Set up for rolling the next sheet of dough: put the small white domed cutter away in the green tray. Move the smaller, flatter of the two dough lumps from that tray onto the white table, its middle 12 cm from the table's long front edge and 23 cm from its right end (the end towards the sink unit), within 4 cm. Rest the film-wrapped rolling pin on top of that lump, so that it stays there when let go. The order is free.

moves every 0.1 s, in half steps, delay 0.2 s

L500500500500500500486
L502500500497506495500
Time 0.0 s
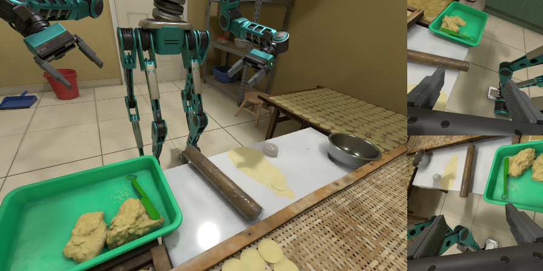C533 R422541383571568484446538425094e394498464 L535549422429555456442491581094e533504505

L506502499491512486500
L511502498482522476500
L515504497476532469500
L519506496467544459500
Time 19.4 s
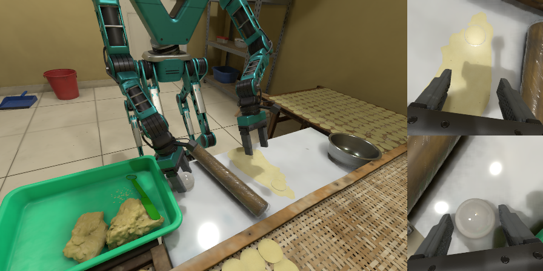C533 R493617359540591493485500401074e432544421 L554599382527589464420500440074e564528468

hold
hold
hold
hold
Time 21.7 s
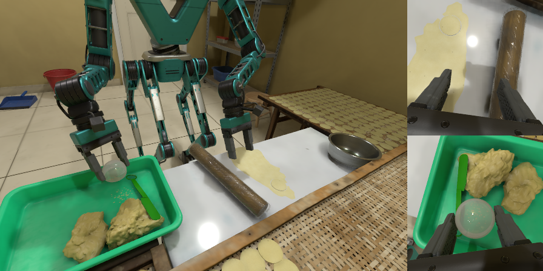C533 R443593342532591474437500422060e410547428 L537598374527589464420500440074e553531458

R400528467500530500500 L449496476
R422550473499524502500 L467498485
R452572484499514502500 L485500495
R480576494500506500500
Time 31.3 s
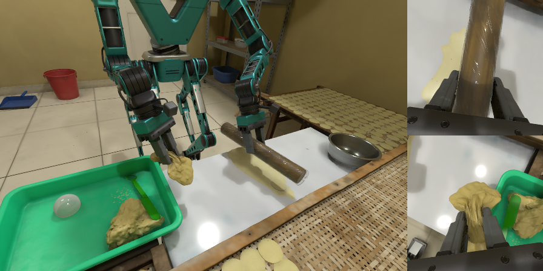C533 R486585351539590480455500411027e428546425 L554599383527589464420500440052e564528469

R594506550500474500496e523492482
R585530545500476500509e523492485
R569556537501480498500e521492486
R540580523e513494488
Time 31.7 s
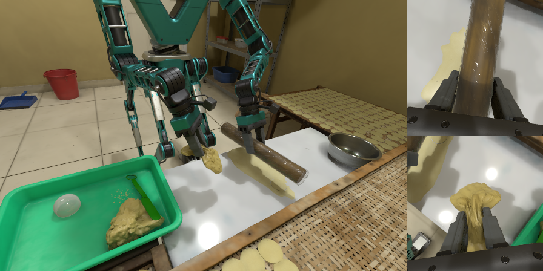C533 R507587362542590488474500403026e435544424 L554599383527589463420500440052e564528469

R516588508498496499500e509494491
R503580504
R500564500
R498546499
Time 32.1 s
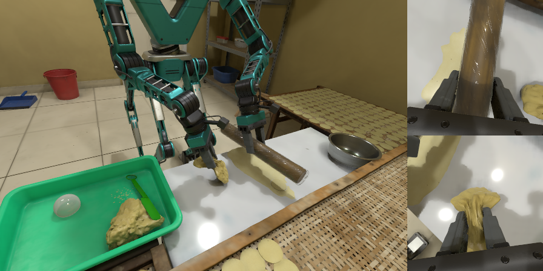C533 R515604366542590492481500402027e438543421 L554599383527589464420500440052e564528469

R498532499
R498526499
R498524499
R498514499
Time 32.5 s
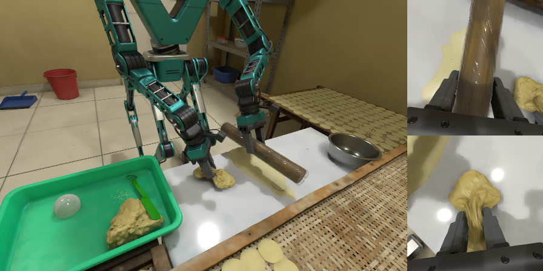C533 R515613366543590491481500402027e441542420 L554599383527589464420500440052e564528469

R499504502
hold
hold
R500498500
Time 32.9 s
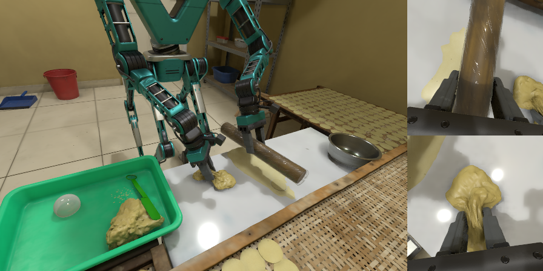C533 R514616366543590491481499402027e441541419 L554599383527589464420500440052e564528469

hold
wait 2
R500498500
hold
hold
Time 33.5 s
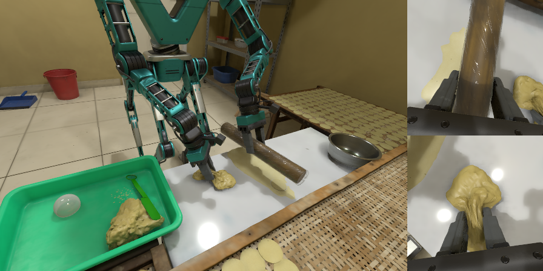C533 R514616366543590491481499402027e441541419 L554599383527589464420500440052e564528469

hold
R500500500500500500540
R500502500500500500540
R500500500500500500540
R500500500500500500540
R500500500500500500535
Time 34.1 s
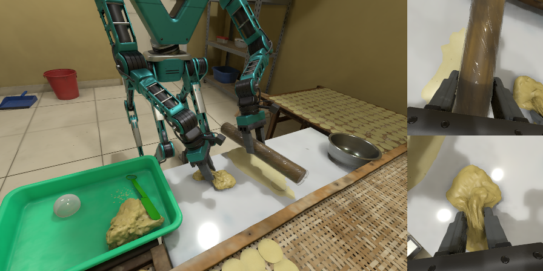C533 R514616366543590491481500402035e441541419 L554599383527589464420500440052e564528469

hold
hold
hold
hold
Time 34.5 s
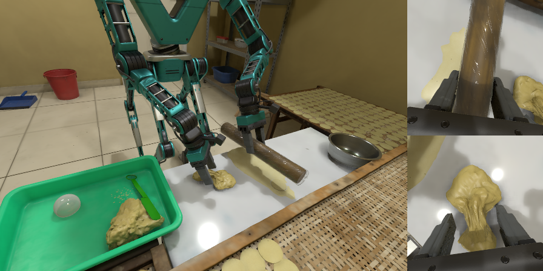C533 R514616366543590491481500402071e441541419 L554599383527589464420500440052e564528469

R497488501
R496472500
R493452501
R488430501
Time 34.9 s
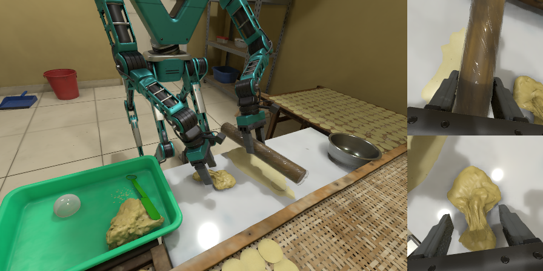C533 R514614366543590491481500402074e441541420 L554599383527589464420500440052e564528469

R472420502501500498500
R455422500
R435438496500502496500e442514513
R418458494499502493500
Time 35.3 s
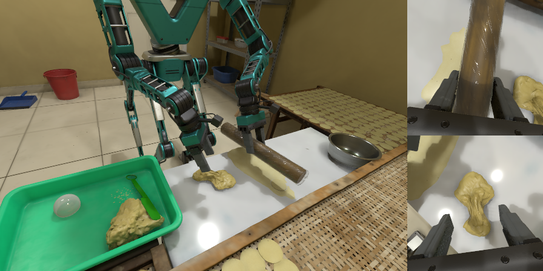C533 R509599366544590491481500402074e436544424 L554599383527589464420500440052e564528469

R407472493499502493500
R405476492500502496500
R408478491500502496500
R410478492499502493500
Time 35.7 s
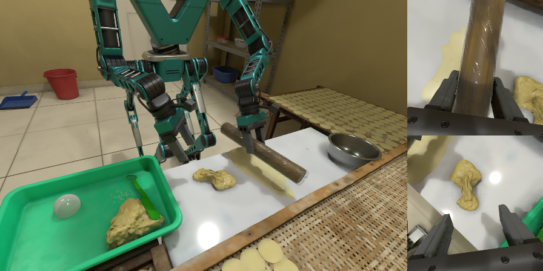C533 R494590365547588490479500402074e422547428 L554599383527589463420500440052e564528469

R420480495499502493500
R434484493e448494509
R458490494499500497500
R483496498
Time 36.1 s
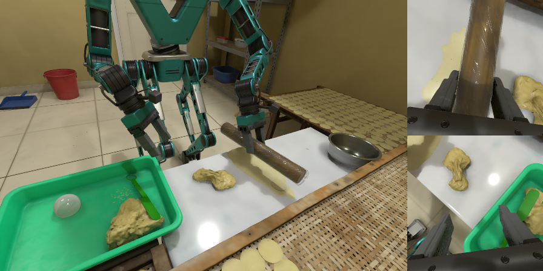C533 R473585364551585488478500403074e408547432 L554599383527589463420500440052e564528469

hold
hold
L482496491
R500500500 L462496478499500502500
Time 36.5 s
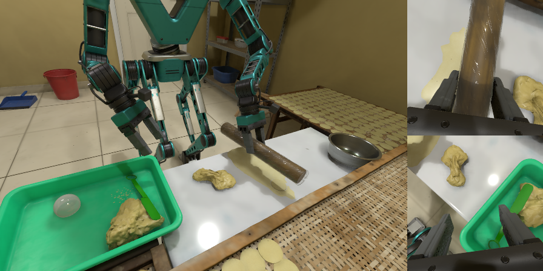C533 R469584363552585488478500403074e403546433 L554599383527589464420500440052e564528469

L439496465495500504500
L428494456495500504500
L417494451495500504500
L412494448495500506500
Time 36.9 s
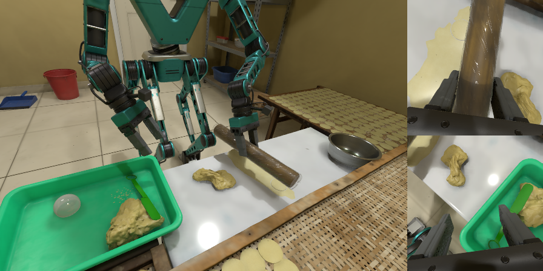C533 R469584363552585488478500402074e403546433 L544599377525589462420497440052e560530464

L411500450495502506500
L416506453495502504500
L439526466496500503500
L464544482498500504500
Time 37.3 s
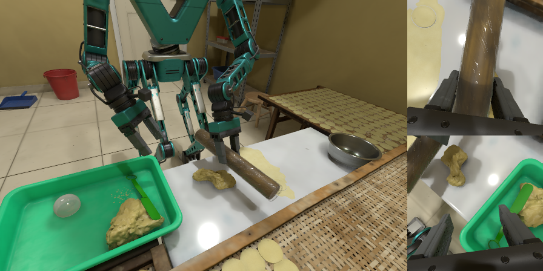C533 R469584363552585488478500403074e403546433 L526599366521589459420492440052e547531453

L487548495
L496538500
L500530504
L501526507
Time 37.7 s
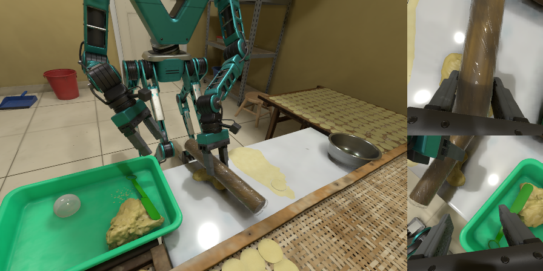C533 R469584363552585488478500403074e403546433 L519608362520589459420490440052e535531447

L503530508
L505536512
L506540514
L507546517
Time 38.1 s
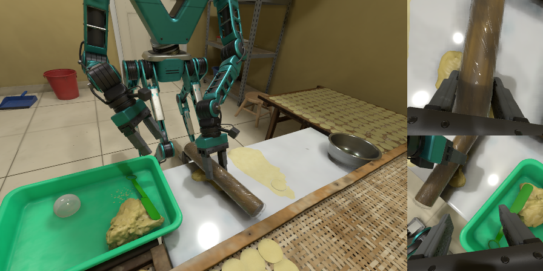C533 R469584363552585488478500403074e403546433 L518611362519588457420489441052e533531447

L507544517
hold
hold
hold
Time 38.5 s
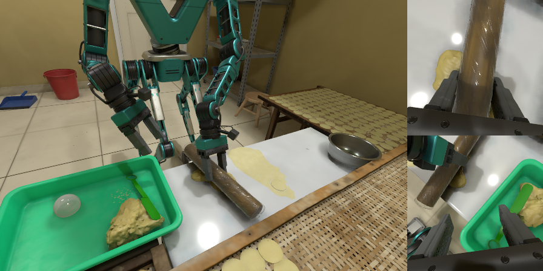C533 R469584363552585488478500403074e403546433 L518613361519588456420488441052e531531446

hold
L509536518
L508524515
L507510513
L506504510
L505498507
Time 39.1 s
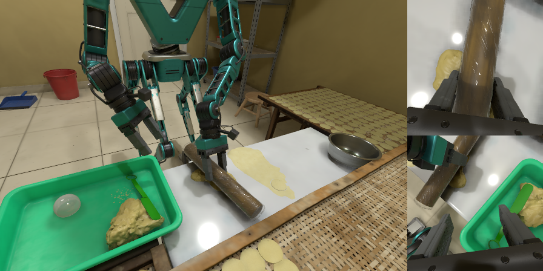C533 R469584363552585488478500403074e403546433 L518612362519588457420488441052e532531447

hold
hold
hold
hold
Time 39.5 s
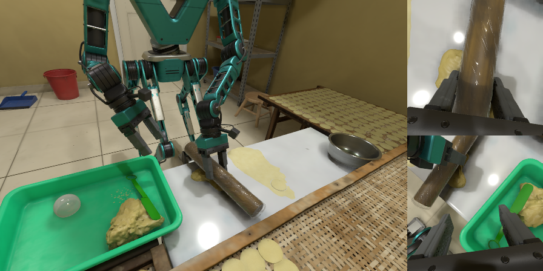C533 R469584363552585488478500403074e403546433 L519612362519589458420489441052e533532447

L502502501501500498538
L502500501
hold
L502498501
L497482501
L499462502
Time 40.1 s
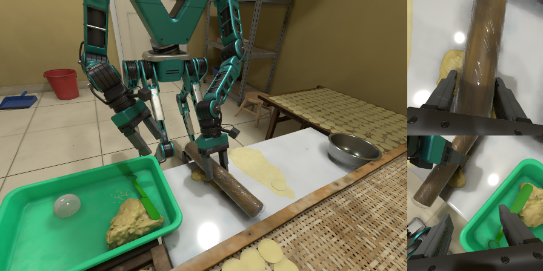C533 R469584363552585488478500403074e403546433 L519612362520589458420490440062e533531447

L497444505
L496430507
L492418512
L492412516
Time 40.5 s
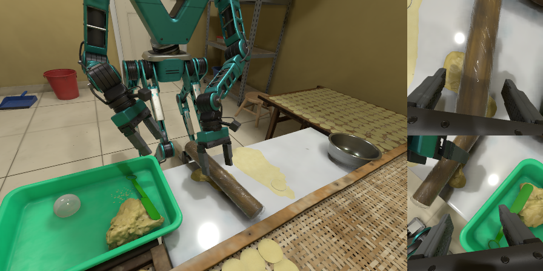C533 R469584363552585488478500402074e403546433 L519604363520589458420490441090e538531449

L490414520
L490422520
L492434516
L494448512
